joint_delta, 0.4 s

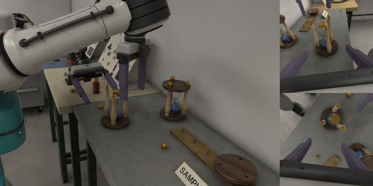R joints 115 26 -107 92 112 -84 126, 470 -100 153, 1 1 -100, 90 44 1, 97. L joints 87 59 -108 109 -36 33 -77, 438 64 74, 7 -86 -50, -100 -9 0, 128. Torso joints 372. Base. Camera 65 -721 453, 53 76 -38, 83 -56 4

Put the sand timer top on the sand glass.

R478629459473457494314531 L501500500500500500501500 B500500500
